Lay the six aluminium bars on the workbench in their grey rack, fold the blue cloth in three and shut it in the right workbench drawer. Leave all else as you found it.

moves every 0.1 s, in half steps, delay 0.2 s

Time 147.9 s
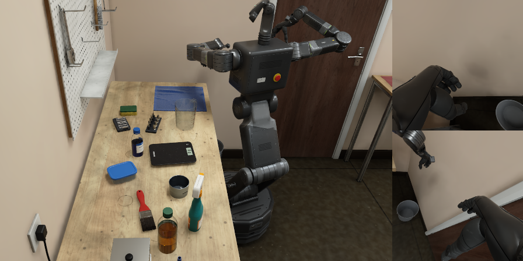C534 R645696812500600500433500574096t515488623i521606624m504606625r487607622l472604602e720675751 L535761837500600499552500415034t515477625i521428625m504428625r488428622l472426609e507701748

B495498524
B493498533
B492497541
B490496550
B489495557
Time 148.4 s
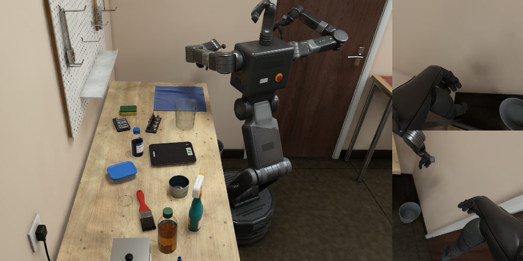C534 R637696814500600500427500568096t515488623i521606624m504606625r487607622l472604602e718675758 L525761829500600499559500419034t515477625i521428625m504428625r488428622l472426609e505701740

B487495563
B487495567
B486494573
B485494577
B484494579
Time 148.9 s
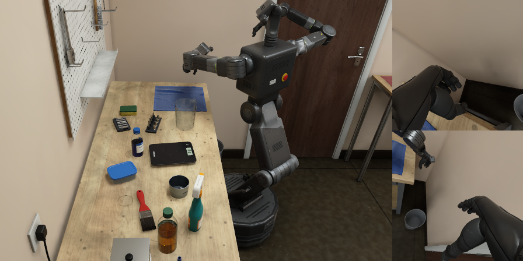C534 R615696817500600500413500549096t515488623i521606624m504606625r487607622l472604602e707675780 L502761805500600499576500435034t515477625i521428625m504428625r488428622l472426609e503701715

B484493579
B484493580
B484493579
B485494577
B486494575
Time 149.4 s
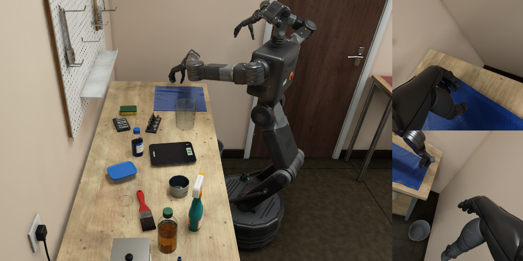C534 R583696810500600500402500518096t515488623i521606624m504606625r487607622l472604602e679675808 L480761763500600500593500464034t515477625i521428625m504428625r488428622l472426609e512701675

B486494571
B487494566
B488495560
B489496553
B491497545
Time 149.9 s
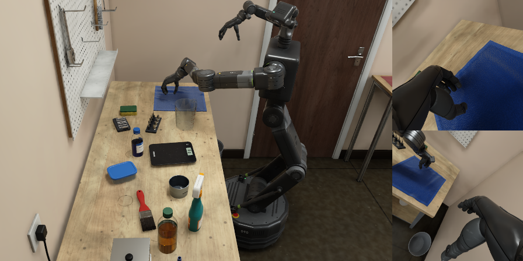C534 R559696798500600500400500491096t515488623i521606624m504606625r487607622l472604602e653675821 L473761725500600500599500490034t515477625i521428625m504428625r488428622l472426609e527701649

B493497538
B494498530
B496499520
B498499511
hold
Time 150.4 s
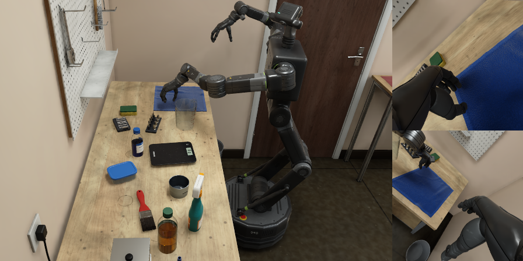C534 R549696790500600500402500478096t515488623i521606624m504606625r487607622l472604602e639675825 L473761706500600500600500503034t515477625i521428625m504428625r488428622l472426609e537701637

hold
hold
hold
hold
E494500
E474500
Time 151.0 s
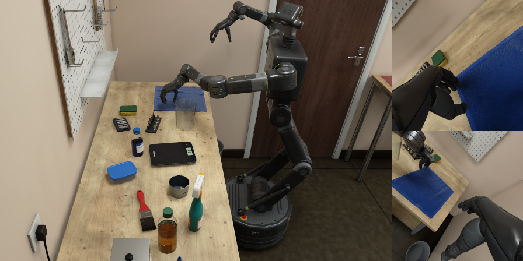C534 R549696790500600500403500478096t515488623i521606624m504606625r487607622l472604602e639675825 L473761705500600500600500503034t515477625i521428625m504428625r488428622l472426609e537701637

E443500
E410500
E382500
E367500
E364500
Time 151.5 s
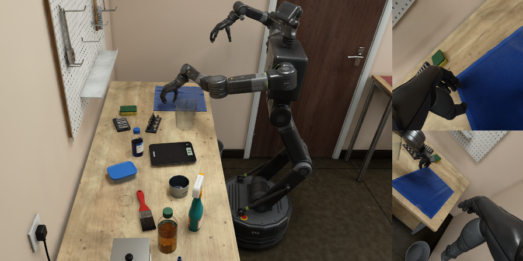C534 R549696789500600500403500478096t515488623i521606624m504606625r487607622l472604602e639675825 L473761705500600500600500503034t515477625i521428625m504428625r488428622l472426609e537701637

E375500
E400500
E436500
hold
hold
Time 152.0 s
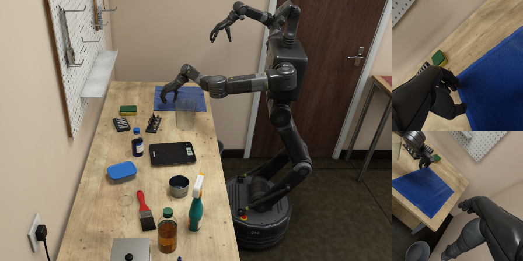C534 R549696790500600500403500478096t515488623i521606624m504606625r487607622l472604602e639675825 L473761705500600500600500503034t515477625i521428625m504428625r488428622l472426609e537701637

hold
hold
hold
hold
R478518493500502500500t500501500i500499500m500499500r500499500l500499500 L501494498
R452538487t500506501i500494501m500493500r500493500l500495503 L501488498
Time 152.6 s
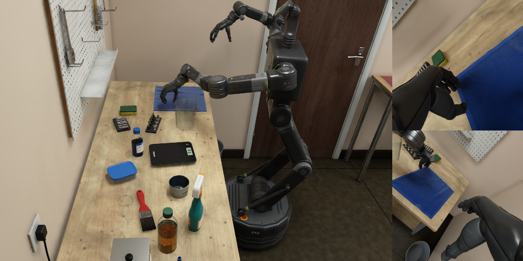C534 R549696789500600500403500478096t515488623i521606624m504606625r487607622l472604602e639675825 L473761705500600500600500503034t515477625i521428625m504428625r488428622l472426609e537701637

R430556482500504500500t500511501i500489501m500488500r500488500l500492504 L501486498
R420562482t500515501i500486501m500488500r500488500 L500486500
R417566480500504500500t500513500i500488500m500488500r500488500l501493503 L500486500
R417568480500504500500t500512500i500489500m500488500r500488500l501493503 L502484500
R417566480500506502500t500513500i500489500m500488500r500488500l500489503 L504484499
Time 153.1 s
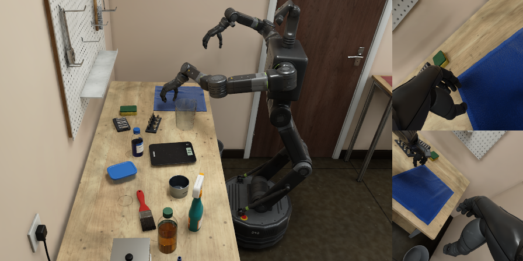C534 R534708787500600500402500480076t515501624i521592626m504594625r488594622l472596606e625684826 L473759705500600500600500503034t515477625i521428625m504428625r488428622l472426609e537700636

R417566480t500513500i500488500m500488500r500488500l500486502 L505484503
R417566480502504501500t500511500i500488500m500488500r500488500l500488500 L506492507500502500500
R417566480502504501500t500503500i500498500m500499500r500494500l500493499 L507500511
R415566481500506502500t501517496i500491498m500495498r500496500l500494500 L506506509500502500500
R415566481t500501500i500498500m500497500r500498500l500498500 L506508507502502501500
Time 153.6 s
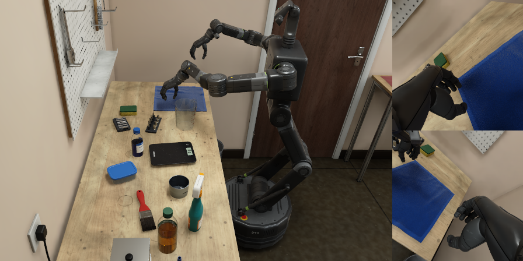C534 R511727782501600500401501484040t515520624i521574626m504575625r488574622l473578609e601703820 L474757707500600499600500503034t515477625i521428625m504428625r488428622l472426609e537699637

R417566480500504502500t500506499i500494499m500496500l500498500 L505510505
R417564480500504502500t501517495i500489498m500493499l500499500e438532455 L505510503500502500500
R417564480500506502500t500501500i500499500m500499500e438526453 L505508503
R416564483t499492502i500505501 L504508501
R418566482502504501500 L504508501
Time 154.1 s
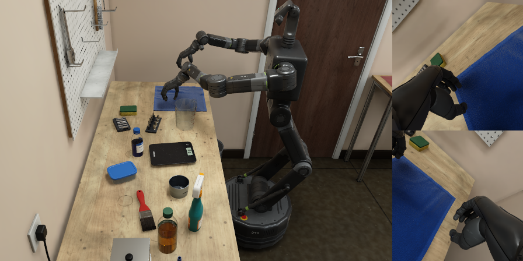C534 R489745777501600500401501488015t516536621i521563624m504569624r488572622l472574609e584712809 L475759709500600500600500501034t515477625i521428625m504428625r488428622l472426609e537701639

R425560485502504501500 L502506500
R441556487500504502500 L502506500
R463546492 L503506497
R483528498
L504498499
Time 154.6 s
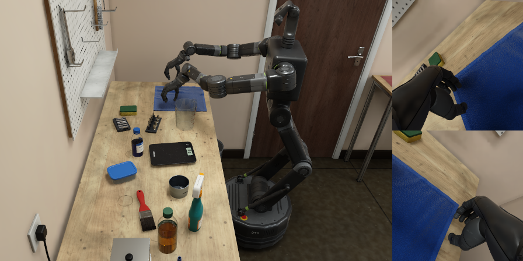C534 R473759774501600500400501491033t514523624i521571625m504571625r488572622l472574609e573717798 L475762709500600500600500501034t515477625i521428625m504428625r488428622l472426609e537702639

hold
hold
hold
R501498498
R501500496 L501500496
R500518490 L503518487500498502500
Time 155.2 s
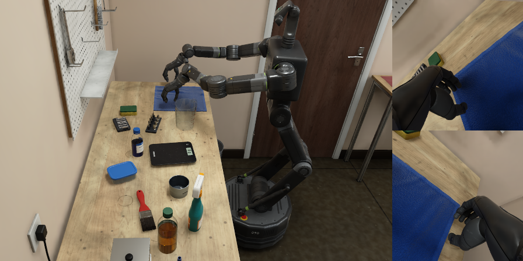C534 R472762774500600500400500491034t514523624i521571625m504571625r488572622l472574609e572718796 L475762709500600500600500501034t515477625i521428625m504428625r488428622l472426609e538702639

R498534482500498502500 L505534478500496502500
R498538482 L505538478
R499528488 L505528485e503510495
R501522494502498500500 L502522491
R501518498 L503520495
